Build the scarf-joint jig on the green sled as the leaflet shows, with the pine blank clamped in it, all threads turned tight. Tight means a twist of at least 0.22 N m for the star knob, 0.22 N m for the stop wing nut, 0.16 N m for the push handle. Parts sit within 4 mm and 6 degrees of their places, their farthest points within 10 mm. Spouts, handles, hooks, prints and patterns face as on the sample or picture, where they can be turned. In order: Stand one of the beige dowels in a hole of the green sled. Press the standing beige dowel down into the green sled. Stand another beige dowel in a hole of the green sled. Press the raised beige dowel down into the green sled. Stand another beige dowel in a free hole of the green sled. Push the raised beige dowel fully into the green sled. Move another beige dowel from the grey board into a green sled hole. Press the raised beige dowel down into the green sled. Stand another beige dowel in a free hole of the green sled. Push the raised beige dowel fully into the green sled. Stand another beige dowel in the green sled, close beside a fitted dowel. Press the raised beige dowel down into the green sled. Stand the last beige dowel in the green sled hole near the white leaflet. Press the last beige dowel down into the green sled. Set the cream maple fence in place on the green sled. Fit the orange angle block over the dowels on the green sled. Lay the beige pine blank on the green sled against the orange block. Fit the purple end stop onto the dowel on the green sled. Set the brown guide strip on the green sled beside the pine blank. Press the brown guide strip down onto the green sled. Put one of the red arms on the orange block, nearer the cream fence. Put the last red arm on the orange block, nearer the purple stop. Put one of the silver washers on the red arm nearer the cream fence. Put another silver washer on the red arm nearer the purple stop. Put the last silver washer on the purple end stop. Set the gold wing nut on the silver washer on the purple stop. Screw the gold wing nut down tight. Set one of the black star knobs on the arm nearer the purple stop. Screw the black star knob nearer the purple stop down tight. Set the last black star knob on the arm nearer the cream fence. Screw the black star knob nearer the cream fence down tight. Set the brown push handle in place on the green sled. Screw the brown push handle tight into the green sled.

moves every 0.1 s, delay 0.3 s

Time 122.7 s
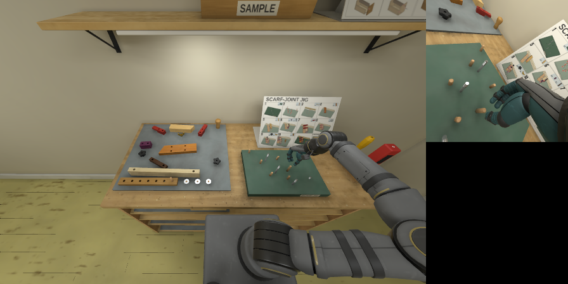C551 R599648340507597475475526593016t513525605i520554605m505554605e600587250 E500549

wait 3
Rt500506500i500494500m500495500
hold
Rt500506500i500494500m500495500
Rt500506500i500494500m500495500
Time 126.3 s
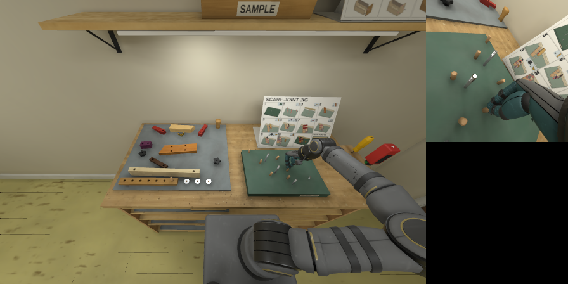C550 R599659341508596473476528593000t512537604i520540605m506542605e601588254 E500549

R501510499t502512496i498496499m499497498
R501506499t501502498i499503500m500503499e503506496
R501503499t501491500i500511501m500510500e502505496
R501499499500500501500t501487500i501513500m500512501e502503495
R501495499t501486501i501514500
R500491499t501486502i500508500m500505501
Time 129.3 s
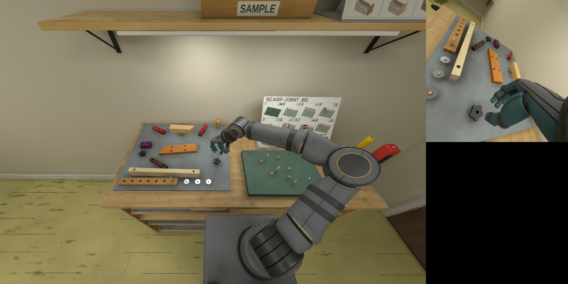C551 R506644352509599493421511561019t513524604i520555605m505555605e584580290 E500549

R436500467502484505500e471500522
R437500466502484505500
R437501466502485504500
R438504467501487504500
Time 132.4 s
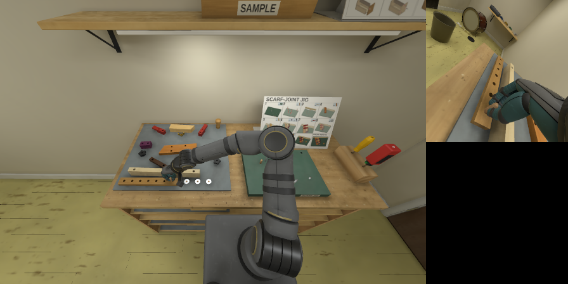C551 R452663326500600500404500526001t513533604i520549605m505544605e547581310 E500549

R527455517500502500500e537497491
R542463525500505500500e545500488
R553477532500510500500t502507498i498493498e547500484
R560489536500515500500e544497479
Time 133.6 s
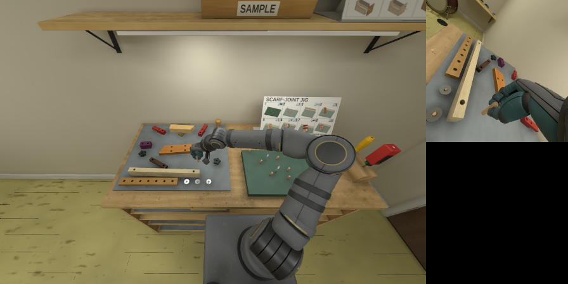C551 R486647347499600500418500557000t513533604i520549606m505542604e574576296 E500549

R561499529500526500500
R562499527500526500500i498494498m500501501
R563499525500525500500
R564500523500525499500e501492485
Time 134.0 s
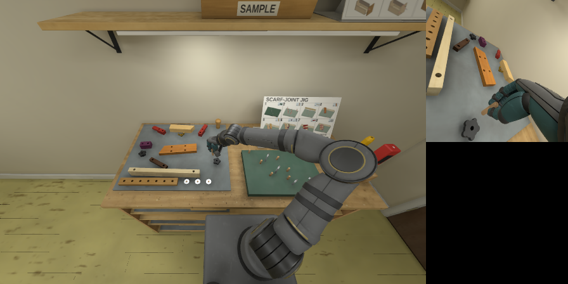C551 R505647357500600500437500578000t513533604i521548605m505542604e577572289 E500549

R564500520500525499500e501493486
R565499518500526499500e500493487
R566499515500526500500
R567500512500526500500
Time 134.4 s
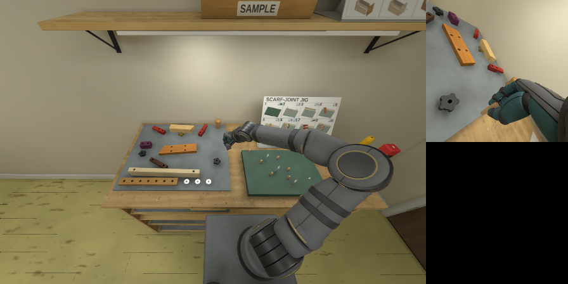C551 R525647366499600500461500592000t513532604i520548605m505543605e578569283 E500549

R567500510500525500500
R567500507500525499500e498495492
R567499505500525499500e499496493
R567499502500526499500e500498494
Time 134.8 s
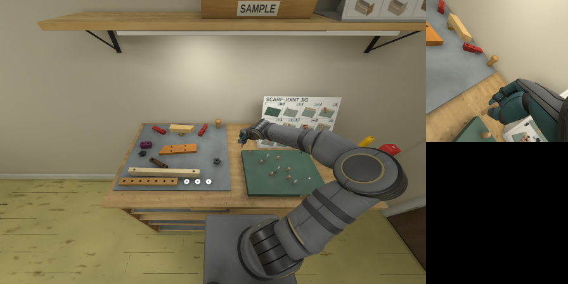C551 R545647371499600499488500599000t513532604i520548605m505543605e578567279 E500549

R568499500500526499500
R567500498500526499500
R568500497501526499500
R567500496501525500500t502506499
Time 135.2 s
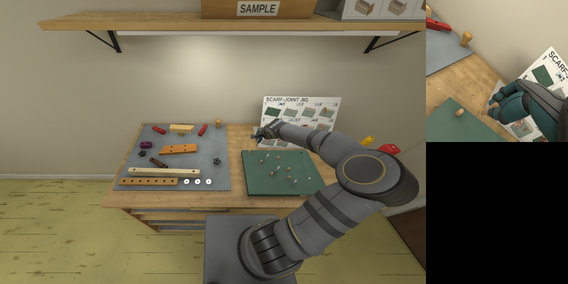C551 R566647372500600499515501599000t513532604i520548605m505543605e578566277 E500549

R568500495500525500500e508506501
R568499494500525500500e512509502
R570500494500523499500
R572500494500520499500
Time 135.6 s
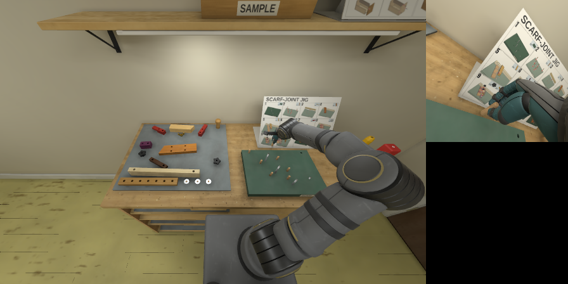C551 R588647372500600500543500590000t513532604i520548605m505543605e578566276 E500549

R570504494500515499500
R566508495500510500500
R553513496500506500500e520523503
R535517497e516519503
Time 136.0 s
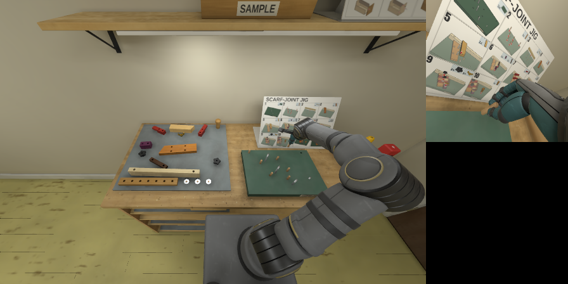C551 R609647370500600500564500577000t513533604i520548606m505543605e582570277 E500549

R518516498e510512502
Re504506502
R501505500500500499500
hold
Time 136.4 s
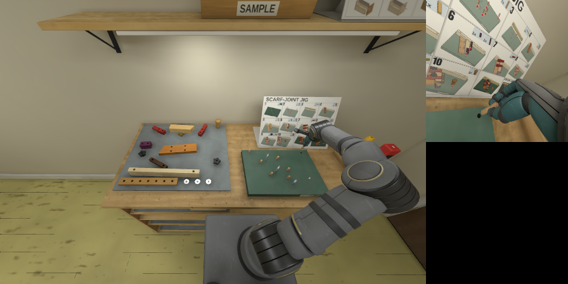C551 R628650368499600500571501570000t513533604i520548606m505543605e588576278 E500549

hold
hold
hold
hold
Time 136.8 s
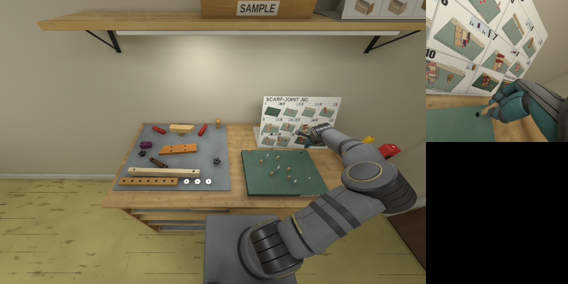C551 R629653368500600500571500570000t513533604i520548606m505543605e589578278 E500549

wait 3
R500503500501500501500
R500507499502500501500
R500511499
R500512500
R500510500501500500500
R500508501t503505498
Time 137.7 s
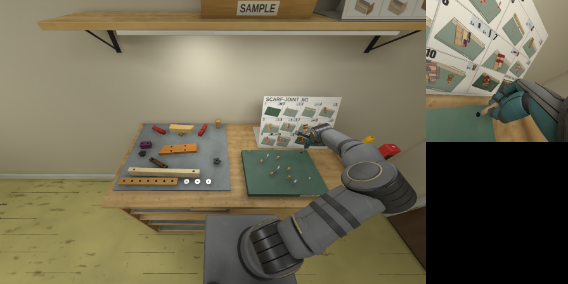C551 R629654368500600501571500570000t513533604i520548606m505543605e589578278 E500549

R500505500
R500505500
R500505500
R500505500
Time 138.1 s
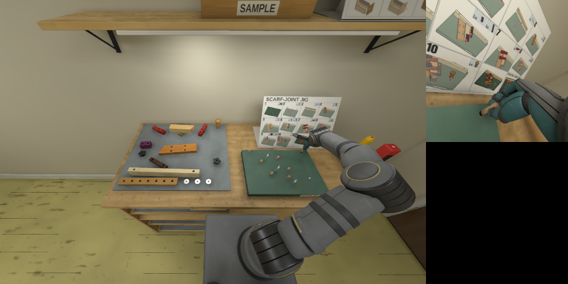C551 R629657368499600502571499570000t513533604i520548606m505543605e590578278 E500549

hold
R500502501
R499502501
hold
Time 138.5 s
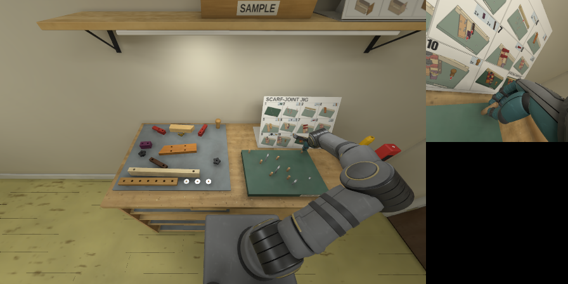C551 R629659368499600502571499570000t514532604i520548606m505543605e590579279 E500549

Rt502506498i498493497
R500501500t502507498
Rt502508498i498492497
hold
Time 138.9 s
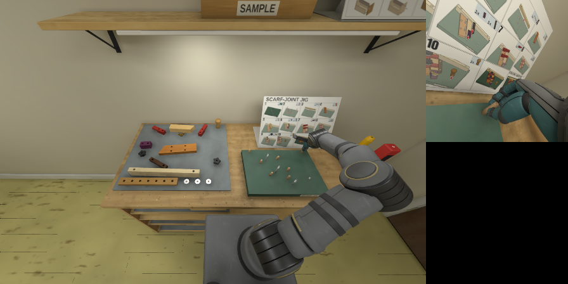C551 R629659368499600502571499570000t514532604i520548606m505543605e590579279 E500549

Rt501504499i499496499
R500500500t500499500i500499500
R500499500i500501500m500501500
R500498500t500498500i500501500m500502500
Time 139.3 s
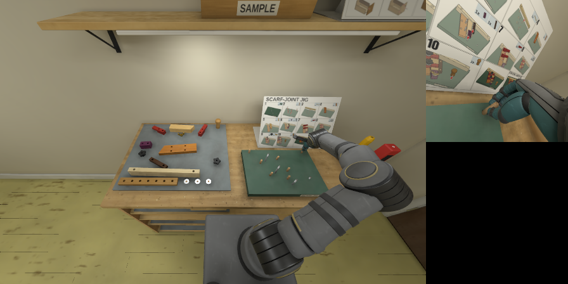C551 R629659368499600502571499570000t514533604i520548605m505543605e590579279 E500549

R500493500t500498500i500502500m500503500
R500484501t500497499i500502499m500504500
R501477501498500502500t500495500i500505499m500509500
R502473502494500505500
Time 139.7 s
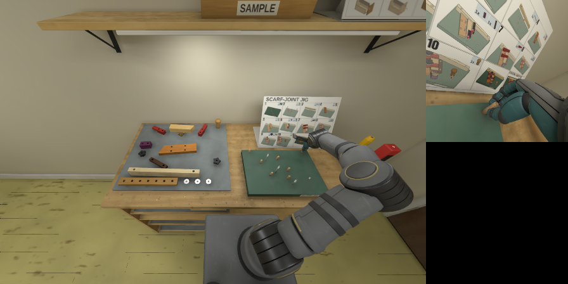C551 R629659368499600502571499570003t513531604i520550606m505543605e590579279 E500549

R503476503489500509500i500502500
R504481504485500513500
R504489505484500514500
R505496505486500512500
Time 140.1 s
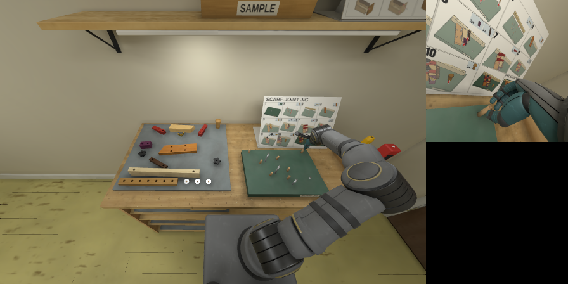C551 R630653368498600500571501570013t513527604i520554605m505551605e590578278 E500549

R504500504491499509500
hold
R501500501498500502500t499499500
hold
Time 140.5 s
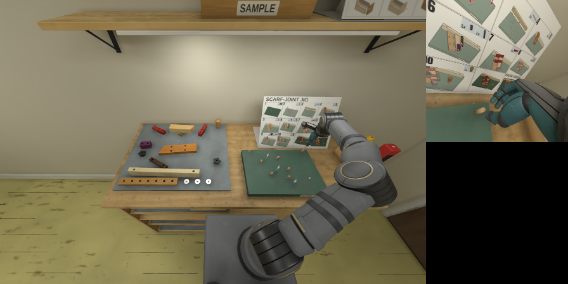C551 R631648369484598485570522568016t513526604i520554605m505553605e592585284 E500549

R500500500
hold
hold
hold
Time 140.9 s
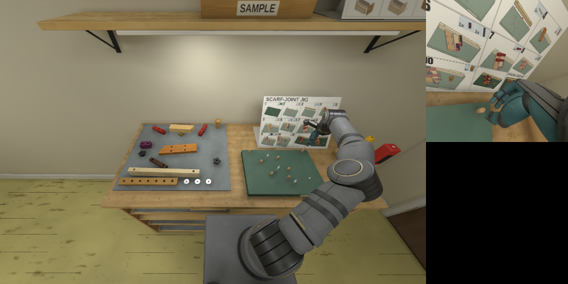C551 R631649369480596481568528568016t513525604i520554605m505553605e592589287 E500549

hold
R500500499
hold
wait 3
Rt500505500i500496500m500496500
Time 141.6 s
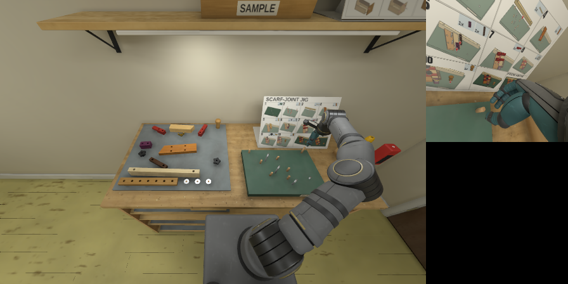C551 R631649369480596480568528567016t512525604i520554605m505553605e592589287 E500549

hold
Ri500496500m500496500
Rt500504500i500495500m500496500
Rt500504500m500496500
Rt500504500i500495500m500496500
Rt500504500i500495500m500495500
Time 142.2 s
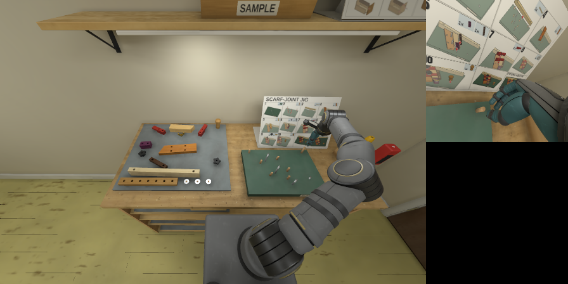C551 R631649369480596481568528567008t513529604i520550605m505549605e592589287 E500549

Rt500504500i500495500m500495500
Rt500501500i499499500m500499500
Rt501506498i499497499m500498499
Rt501512496i498494498m500495497
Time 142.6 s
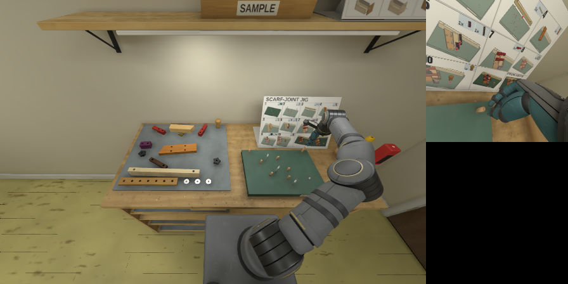C551 R631649369480596481568528567000t513534604i521545606m505544605e592589287 E500549

Rt501514495i498493498m499493497
Rt500505498i499497499m500497499
Rt500502499i500498499m500499500
R499500501i500498499
R497505501
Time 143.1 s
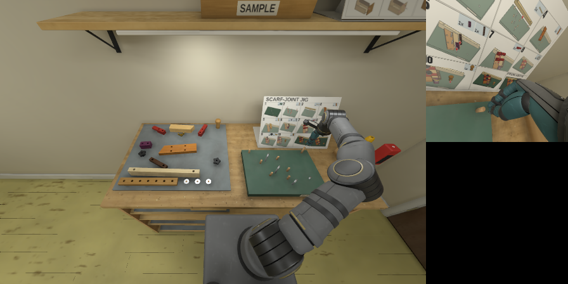C551 R631649369480596481568528567000t513537604i520543606m505542605e592589287 E500549

R494511501
R494514501
R496513501
R499510500
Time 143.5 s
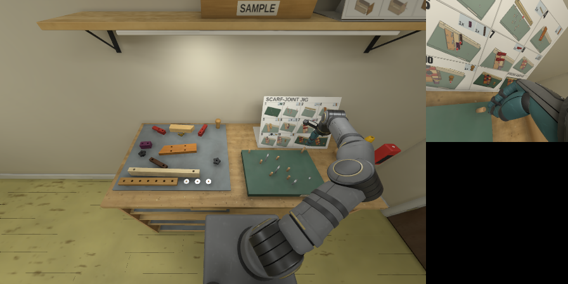C551 R631650369480596481569528567000t513536604i520542605m505542605e592589287 E500549

R500508500e503504498
R500506499e504504497
R500506499
R501508498t501508498i499496499m499497498
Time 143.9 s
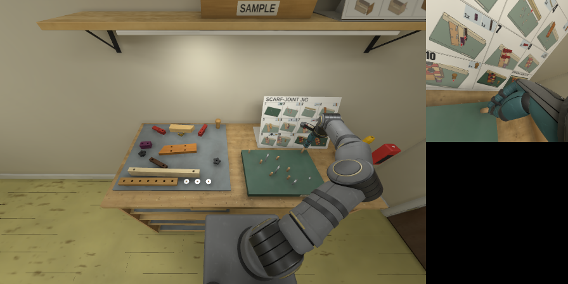C551 R630654369480596480569528567000t513536604i520542605m505542605e592589287 E500549

R501510498t501512496i498494498m499494497
R501513498t501513495
R501516499i498494497
R501519499
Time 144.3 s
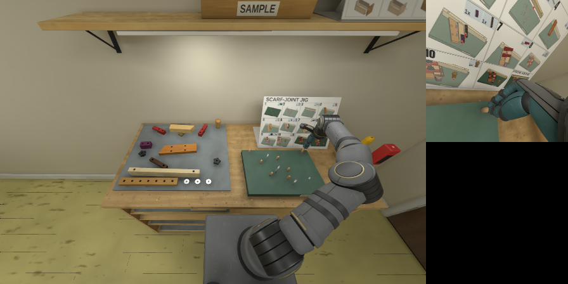C551 R630655369480596481569527568000t513536604i520542606m505542605e593590287 E500549

R501521499
R500522500
R499523499
R499524500
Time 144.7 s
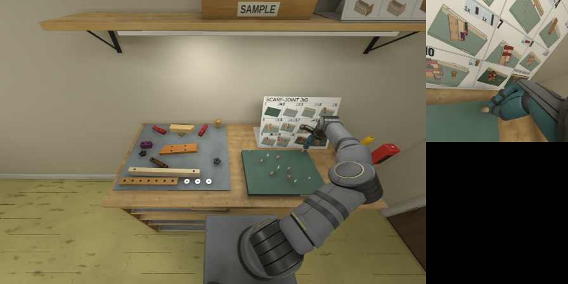C550 R631656369481596481569527568000t512537604i520542605m505541604e594591287 E500549

R499524500
R499521500
hold
R499519500
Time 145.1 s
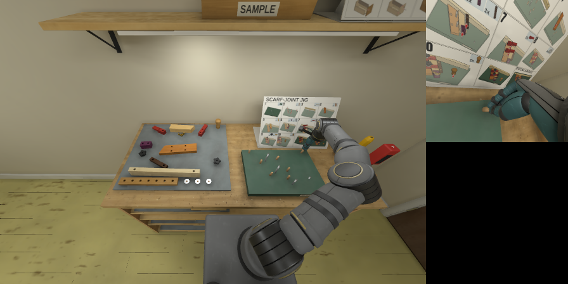C550 R631659369481596481569527568000t512538604i520542605m505541604e594592288 E500549

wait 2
R499513500
R499508500t501505498i499500500m500502499
R499503500t501491501i501510501m501512501
R499499500t501481501i501518501m501519501
R499495500t501479501i501519500m501518501
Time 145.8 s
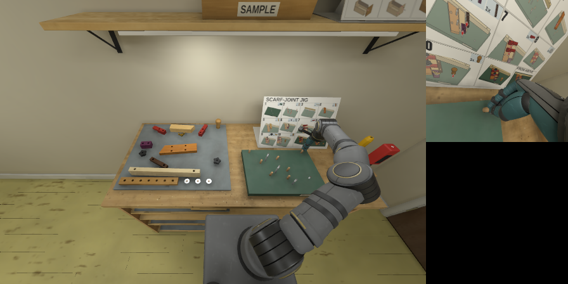C550 R631659370481596482569526568000t512537604i520541605m505541604e594592289 E500549

R499491500t501479501i499513500
R497483500t500491500
R493478500t500498500i499501500
R476477499500499500500t500502500
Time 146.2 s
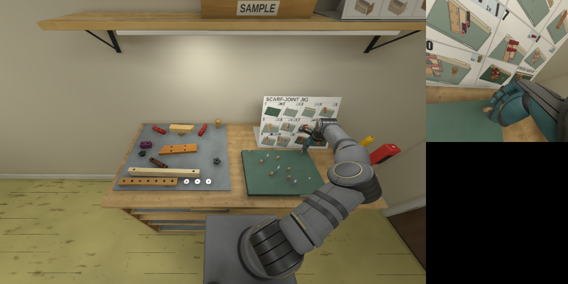C551 R630659368480596480568528567020t513524604i521556606m506557605e593591287 E500549

R456479497e490471486
R440485496501497499500e487466484
R432491495501496499500e484466484
R428496495502494499500e480468488
